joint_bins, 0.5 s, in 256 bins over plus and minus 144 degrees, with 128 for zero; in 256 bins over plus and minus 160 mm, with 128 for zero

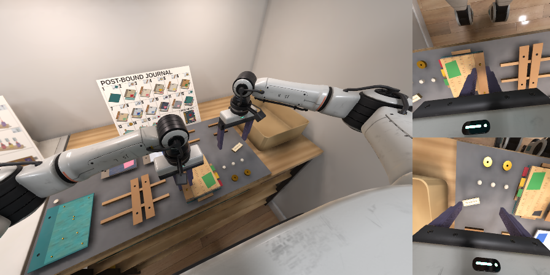R joints 77 52 -81 98 -98 89 -139, 479 -275 76, 0 0 -100, -7 100 0, 113. L joints 72 8 -84 98 -107 96 -89, 375 -33 55, 0 1 -100, -6 100 1, 27. Torso joints 357. Base. Camera 145 -28 526, 64 -24 -73, -35 -94 0

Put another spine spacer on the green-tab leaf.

128 128 128 128 128 128 128 225 127 128 127 128 127 127 128 34 128 128 128 128
